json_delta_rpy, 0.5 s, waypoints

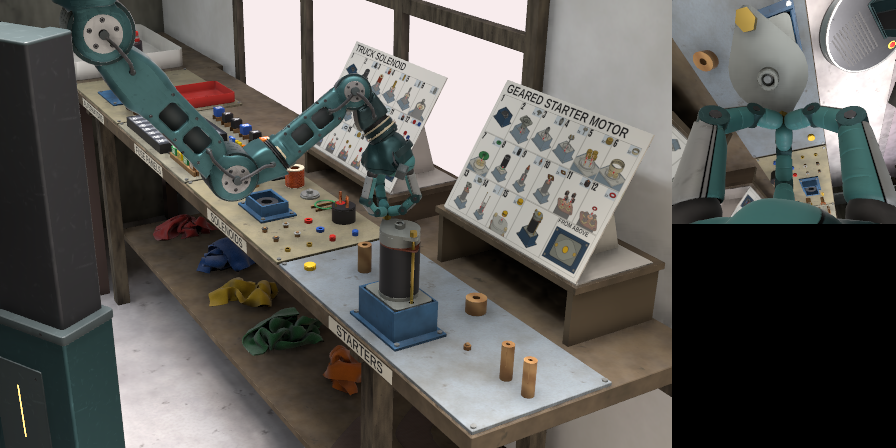R 450 -329 215, -1 1 -100, -25 97 1, 4, tips 0 -11 136, 9 5 136, -8 5 135. Base. Camera -1070 -1146 951, 78 48 -40, 52 -85 0

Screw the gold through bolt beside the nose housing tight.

{"arm": {"position": {"x": 1.0, "y": -1.9, "z": -10.6}, "rotation": {"roll": -0.2, "pitch": -0.6, "yaw": 5.5}, "grip": 0.05, "thumb": {"thumb_x": 0.0, "thumb_y": -1.0, "thumb_z": 0.0}, "index": {"index_x": 1.9, "index_y": 0.9, "index_z": 0.7}, "middle": {"middle_x": -1.7, "middle_y": 0.4, "middle_z": 0.5}}}
